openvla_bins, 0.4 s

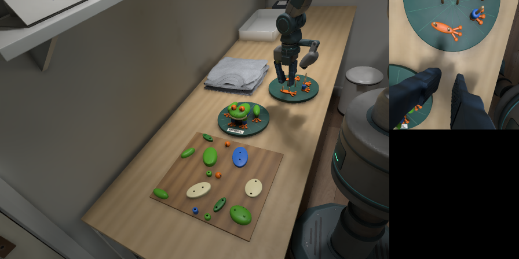R 396 -198 1028, 23 74 63, 75 28 -60, 22. Base. Camera 748, -18 -73 -66

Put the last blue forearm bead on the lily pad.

71 165 94 128 126 125 61 128 128 128
